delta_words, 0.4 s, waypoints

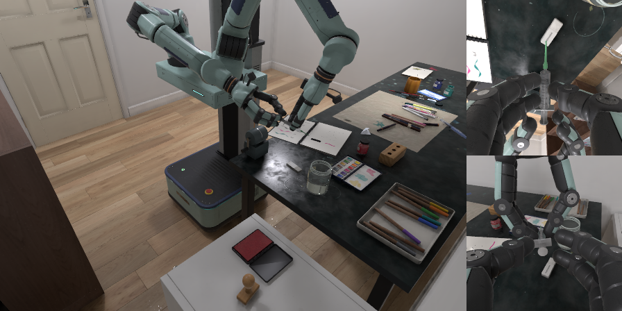R 148 498 912, 81 40 -42, -49 8 -87, 25, tips 0 -25 176, 15 23 178, -15 23 178. L 206 514 889, -34 93 11, -32 0 -95, 7, tips 0 16 177, 15 -13 179, -15 -15 178. Camera 1443, -1 59 81, 100 1 0

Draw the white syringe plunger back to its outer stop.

R right 3 down 1 near 2 tipaway 0 close 1t500501500i500499500m500499500 L right 0 close 7t500493498i500505498m500504498
